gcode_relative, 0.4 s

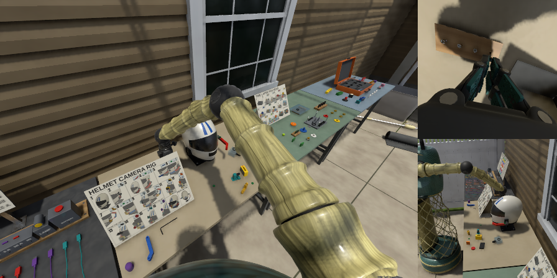R 870 47 893, 1 2 -100, -92 -39 -2, 6. Base. Head -15 40. Camera 133 -22 1684, 74 -20 -64, -26 -97 0

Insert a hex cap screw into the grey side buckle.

G91 G1 X12.2 Y12.8 Z80.2 A15.6 B-0.2 C-18.2 S0.0
